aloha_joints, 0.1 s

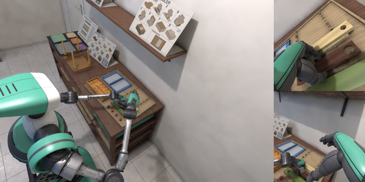R joints 63 51 -45 110 -100 47 -150, 530 -55 393, 10 64 -77, 84 36 41, 96, tips 15 -12 123, 21 106 124, 4 106 125, -13 107 122, -28 104 102. L joints 43 14 -36 67 9 -64 40, 637 140 32, 0 -1 -100, -99 -16 0, 24, tips 15 -20 124, 15 -73 125, 6 -44 74, -10 -40 66, -22 -39 60. Torso joints 299. Base. Camera 117 -596 1191, 46 51 -72, 82 -56 12
[0.743, 0.239, -0.635, 1.174, 0.159, -1.110, 0.700, 0.25, 0.015, -0.020, 0.124, 0.015, -0.073, 0.125, 0.006, -0.044, 0.074, -0.010, -0.040, 0.066, -0.022, -0.039, 0.060, 1.108, 0.888, -0.778, 1.928, -1.742, 0.813, -2.613, 1.00, 0.015, -0.012, 0.123, 0.021, 0.106, 0.124, 0.004, 0.106, 0.125, -0.013, 0.107, 0.122, -0.028, 0.104, 0.102, 0.299, 0.000, 0.000, 0.000]

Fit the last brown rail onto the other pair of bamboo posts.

[0.741, 0.233, -0.637, 1.157, 0.154, -1.094, 0.702, 0.25, 0.015, -0.020, 0.124, 0.015, -0.073, 0.125, 0.006, -0.044, 0.074, -0.010, -0.040, 0.066, -0.021, -0.039, 0.059, 1.108, 0.887, -0.779, 1.927, -1.742, 0.814, -2.613, 1.00, 0.015, -0.012, 0.123, 0.021, 0.106, 0.124, 0.004, 0.106, 0.125, -0.013, 0.107, 0.122, -0.028, 0.104, 0.102, 0.299, 0.000, 0.000, 0.000]
